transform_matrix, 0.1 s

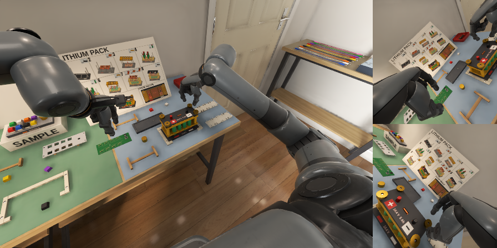R 581 -245 118, 1 0 -100, 91 41 1, 17, tips 17 23 123, 26 70 125, 6 44 75, -13 40 67. L 492 52 176, 0 1 -100, -99 12 0, 18, tips 16 -22 123, 26 -70 125, 6 -43 75, -13 -40 66. Base. Camera 124 -32 505, 63 -27 -73, -40 -92 0
right matrix: -0.410 0.912 0.006 0.581 0.912 0.410 0.003 -0.245 0.000 0.007 -1.000 0.118; gripper: 0.017; thumb: 0.017 0.023 0.123; index: 0.026 0.070 0.125; middle: 0.006 0.044 0.075; ring: -0.013 0.040 0.067
left matrix: -0.122 -0.992 -0.003 0.492 -0.992 0.122 0.009 0.052 -0.009 0.004 -1.000 0.176; gripper: 0.018; thumb: 0.016 -0.022 0.123; index: 0.026 -0.070 0.125; middle: 0.006 -0.043 0.075; ring: -0.013 -0.040 0.066
base: 0.000 0.000 0.000

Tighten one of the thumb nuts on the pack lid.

right matrix: -0.403 0.915 0.006 0.580 0.915 0.403 0.004 -0.245 0.001 0.007 -1.000 0.106; thumb: 0.017 0.023 0.124; index: 0.025 0.070 0.125; ring: -0.013 0.041 0.066
left matrix: -0.123 -0.992 -0.003 0.492 -0.992 0.123 0.009 0.052 -0.009 0.004 -1.000 0.175; index: 0.025 -0.070 0.124; middle: 0.006 -0.044 0.074; ring: -0.013 -0.041 0.066
base: 0.000 0.000 0.001
